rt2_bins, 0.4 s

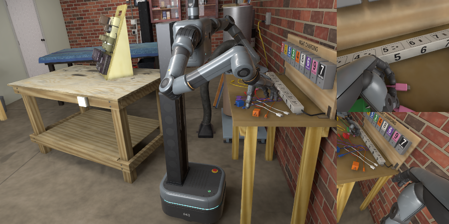R 421 -432 1058, 3 17 -99, 70 70 14, 96, tips 17 -13 122, 29 106 123, 6 107 125, -18 107 121. L 467 324 860, 2 -44 -90, -97 -23 9, 1, tips 16 -32 107, 25 -55 109, 6 -44 70, -13 -41 62. Base. Camera 405 -1438 1438, -33 86 -39, 94 33 -8

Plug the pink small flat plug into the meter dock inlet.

0 128 128 128 128 128 128 0 128 128 128 128 128 128 128 128 128 128 128 128 125 127 148 127 128 131 255 128 131 130 129 126 130 128 128 124 128 128 125 128 128 128
